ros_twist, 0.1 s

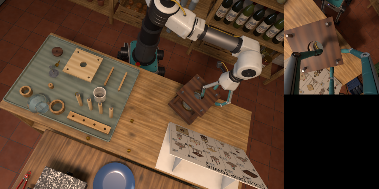R 572 237 166, 0 -2 -100, 3 100 -2, 74, tips 0 -42 200, 38 23 200, -38 23 200. Base. Camera 952 -238 1037, -39 14 -91, 1 99 15

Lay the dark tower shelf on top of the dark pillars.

twist: {linear: {x: 0.000, y: 0.000, z: 0.000}, angular: {x: 0.00, y: 0.00, z: 0.00}}
gripper: {position: 0.088}
thumb: {thumb_x: 0.000, thumb_y: 0.000, thumb_z: 0.000}
index: {index_x: 0.000, index_y: 0.000, index_z: 0.000}
middle: {middle_x: 0.012, middle_y: -0.005, middle_z: -0.002}
cmd_vel: {linear: {x: 0.000, y: 0.000}, angular: {z: 0.00}}
